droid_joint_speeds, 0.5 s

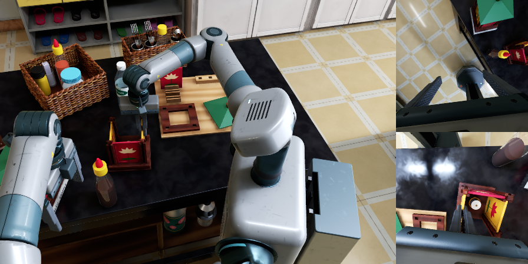R joints 86 69 -83 126 -90 93 -48, 468 -364 134, 0 -1 -100, 96 27 0, 5. L joints 120 28 -90 104 -61 97 -103, 514 95 378, 0 0 -100, 0 -100 0, 128. Torso joints 778. Base. Camera 152 528 1188, 8 -66 -75, -99 -17 4

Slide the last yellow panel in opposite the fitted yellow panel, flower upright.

[-0.01, 0.00, 0.00, -0.01, 0.00, -0.01, -0.01, 0.86, 0.00, 0.00, 0.00, 0.00, 0.00, 0.00, 0.00, 0.00, 0.000, 0.000, 0.000, 0.000]
